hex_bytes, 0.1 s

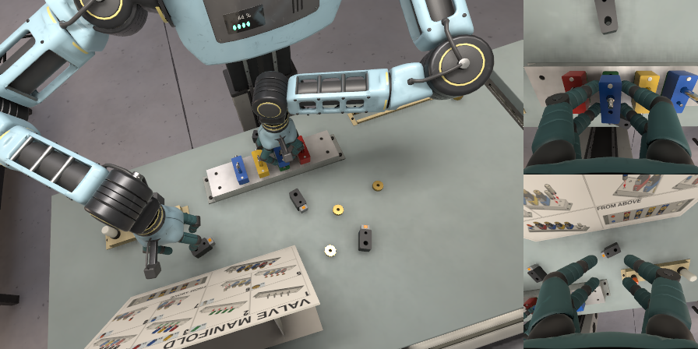R -251 593 153, 0 100 0, -99 0 -12, 35, tips 18 -25 131, 19 25 131, -19 25 131, -19 -25 131. L -47 679 387, 0 100 0, -96 0 -27, 23, tips 19 19 131, 19 -20 131, -19 -20 131, -19 19 131. Base. Camera 763, -12 89 43, 99 14 0

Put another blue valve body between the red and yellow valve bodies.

800800800800800800B108008008008008008008008008008008008007FE7FF81A800800800EE2800800800800800800800800800800800800800800800
